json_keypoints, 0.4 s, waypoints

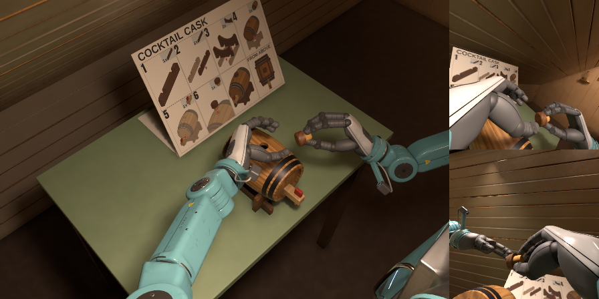R 449 -107 976, 68 71 -17, 35 -12 93, 10, tips 15 32 124, 22 61 125, 4 55 125. L 479 -33 997, -31 -88 -35, -91 38 -15, 50, tips 15 -14 124, 21 -79 125, 4 -79 125. Base. Camera 143 437 1705, 44 -42 -80, -68 -73 1
{"right": {"points": [366.6, -191.8, 995.9, 443.4, -104.9, 961.7, 454.0, -108.4, 989.8], "thumb": [15.3, 32.5, 124.0], "index": [21.5, 60.9, 125.2], "middle": [3.9, 54.6, 124.8]}, "left": {"points": [516.3, 72.7, 1039.7, 447.0, -19.7, 991.9, 510.5, -46.6, 1002.7], "thumb": [15.2, -14.3, 124.3], "index": [21.1, -78.9, 125.4], "middle": [4.3, -79.2, 125.4]}, "base": [0.0, 0.0, 0.000]}

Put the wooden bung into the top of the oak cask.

{"right": {"points": [366.4, -190.5, 996.1, 445.2, -104.0, 967.6, 452.1, -106.4, 986.2], "thumb": [16.3, 42.6, 121.0], "index": [20.7, 51.8, 122.1], "middle": [4.1, 52.4, 123.9]}, "left": {"points": [516.1, 60.2, 1018.0, 442.0, -33.3, 980.6, 505.0, -61.3, 990.8], "thumb": [15.3, -13.9, 124.3], "middle": [4.3, -79.0, 125.4]}, "base": [0.1, 0.0, 0.000]}
